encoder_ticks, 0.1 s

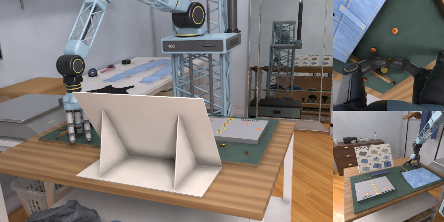R joints 19 61 8 80 -11 39 -47, 818 -194 15, 0 0 -100, 77 64 0, 9, tips 0 -17 157, 30 125 157, 0 15 160, -30 122 160. Torso joints 580. Base. Camera 1952 777 520, -86 -43 -29, -43 90 -7
2266,2747,2136,2957,1928,2494,1514,9,0,-17,157,30,125,157,0,15,160,-30,122,160,580,0,0,2048

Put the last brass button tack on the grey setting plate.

2267,2744,2136,2959,1928,2495,1513,1,0,-14,158,30,124,157,0,10,160,-30,125,156,580,0,0,2048
